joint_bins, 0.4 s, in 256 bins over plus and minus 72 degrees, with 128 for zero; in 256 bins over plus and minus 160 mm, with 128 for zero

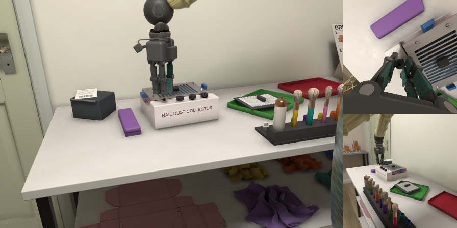R joints 126 8 49 94 -51 -59 32, 731 94 129, 0 0 -100, 50 -87 0, 22. Torso joints 530. Base. Camera -50 513 387, 81 -46 -37, -51 -86 -4

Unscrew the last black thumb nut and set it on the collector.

136 121 116 132 142 139 187 43 129 128 128 128
